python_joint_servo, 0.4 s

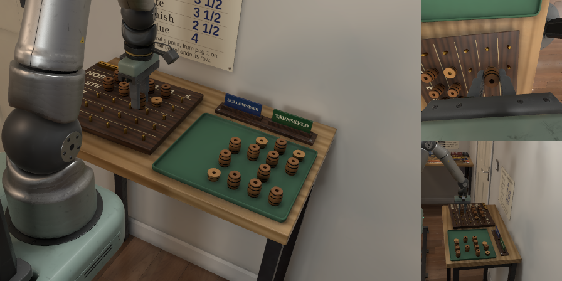R joints -3 18 9 128 -5 35 -77, 416 73 960, 0 0 -100, -100 -5 0, 28. Torso joints 558. Base. Camera -352 -443 1526, 75 31 -59, 44 -89 9
arm.servo_j([-0.061, 0.306, 0.148, 2.240, -0.085, 0.602, -1.344])
arm.gripper.move(0.028)
torso.move(0.558)
base.move(0.000, 0.000, 0.000)

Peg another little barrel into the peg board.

arm.servo_j([-0.262, 0.420, 0.162, 2.056, -0.107, 0.674, -1.123])
arm.gripper.move(0.018)
